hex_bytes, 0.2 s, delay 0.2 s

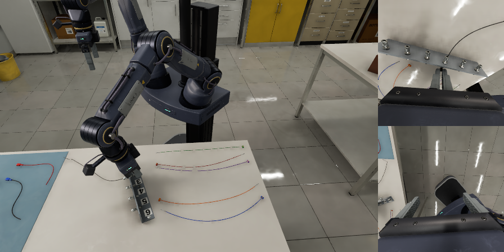R -393 379 848, 1 100 0, -19 0 98, 110. L -173 581 436, 24 96 16, -57 0 82, 5. Camera 634, 0 66 75, 100 0 0

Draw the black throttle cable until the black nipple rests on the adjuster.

80080080080080080000080E8047FC800800800FFF
